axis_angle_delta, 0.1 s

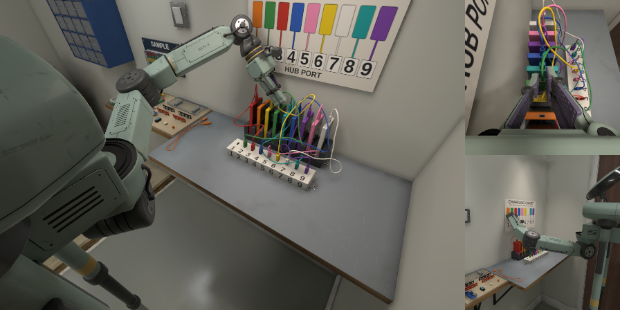R 790 -45 193, 1 -65 -76, -100 -1 -1, 11. Base. Camera 168 -330 534, 58 47 -66, 60 -80 -4

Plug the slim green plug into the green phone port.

position: 0.0 0.0 -1.0; rotation: 0.78 0.62 -0.12 0.7; gripper: 0.3
base: 0.0 0.0 0.0
